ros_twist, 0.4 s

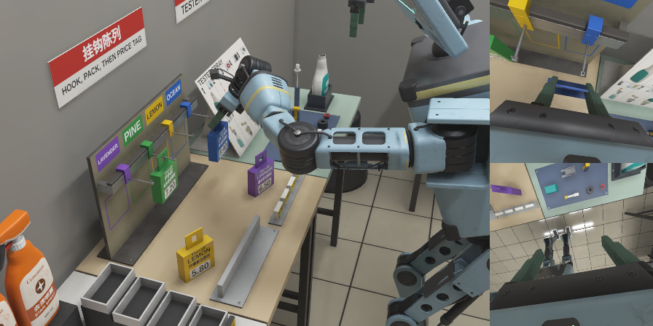R 357 -244 445, 0 0 -100, 0 -100 0, 110. L 691 78 235, 57 0 -82, 0 -100 0, 51. Base. Camera 127 1355 997, 29 -78 -55, -94 -34 -2

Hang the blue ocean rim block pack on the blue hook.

right_twist: {linear: {x: 0.000, y: 0.000, z: 0.000}, angular: {x: 0.00, y: 0.00, z: 0.00}}
right_gripper: {position: 0.110}
left_twist: {linear: {x: 0.011, y: -0.032, z: 0.008}, angular: {x: 0.00, y: 0.00, z: 0.00}}
left_gripper: {position: 0.049}
cmd_vel: {linear: {x: 0.000, y: 0.000}, angular: {z: 0.000}}
